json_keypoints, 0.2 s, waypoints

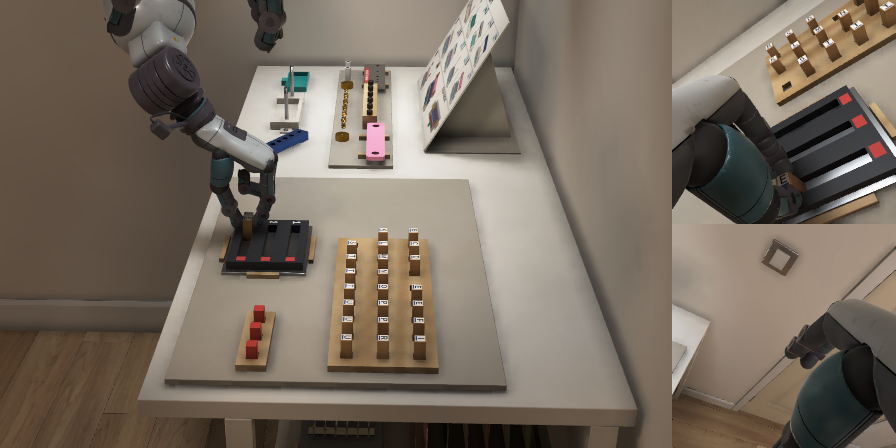R 669 -183 522, 0 0 -100, 100 0 0, 119, tips 21 -14 152, 30 130 154, 6 130 155. L 545 339 58, 0 2 -100, -97 -24 0, 2, tips 21 -41 153, 24 -73 155, 9 -55 79. Camera 984 -1036 768, -19 87 -45, 98 21 -1
{"right": {"points": [668.8, -182.6, 642.2, 599.4, -182.5, 522.1, 738.4, -182.5, 522.2], "thumb": [21.3, -13.6, 151.9], "index": [30.0, 129.6, 153.6], "middle": [5.7, 130.3, 154.5]}, "left": {"points": [544.8, 336.9, 178.2, 534.1, 336.2, 58.2, 555.8, 341.6, 58.3], "thumb": [21.2, -41.3, 152.8], "index": [24.1, -72.8, 154.7], "middle": [9.0, -55.3, 78.5]}}

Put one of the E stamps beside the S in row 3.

{"right": {"points": [669.0, -182.2, 642.0, 599.6, -182.2, 522.0, 738.6, -182.2, 522.0], "index": [30.0, 129.5, 153.6], "middle": [5.7, 130.2, 154.5]}, "left": {"points": [545.0, 337.3, 177.4, 533.6, 336.4, 57.4, 556.5, 342.1, 57.5], "thumb": [21.3, -40.8, 152.6], "index": [24.1, -73.5, 154.7], "middle": [9.0, -55.3, 78.4]}}
